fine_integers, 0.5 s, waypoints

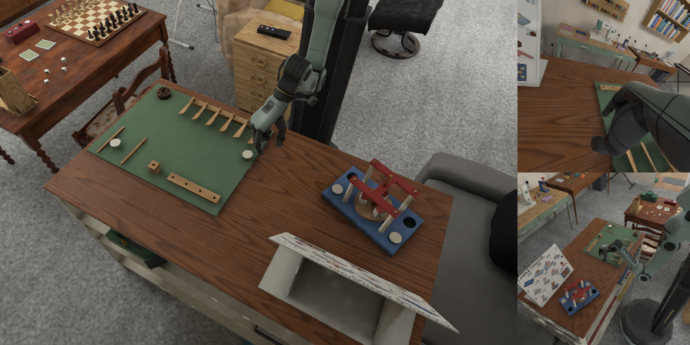R 563 -22 996, 13 18 -98, 78 -62 -1, 30, tips 19 22 149, 20 90 150, 8 52 90, -13 49 80. Base. Camera 1226 194 1851, -53 -20 -82, -38 92 2
56257,-2179,99600,-27247,-13115,-2901,3041,1903,2179,14867,1957,9042,14979,800,5219,8996,-1332,4856,7974,0,0,0

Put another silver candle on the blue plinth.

56178,-10415,95546,-27537,-12783,-2916,3063,1913,2153,14868,1880,8991,14975,798,5223,9011,-1333,4868,7934,17,0,3
